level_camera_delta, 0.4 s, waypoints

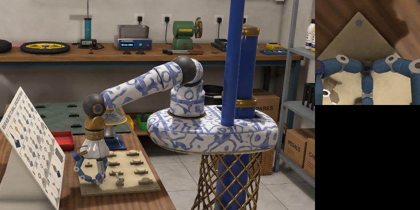R -173 679 1411, 1 100 0, -48 1 88, 18, tips 0 -18 133, 15 8 133, -14 8 133. Base. Camera 689, 1 28 96, 100 -4 0

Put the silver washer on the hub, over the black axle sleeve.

R502421618500474500485t500503498i495497497m505497496 B500500500
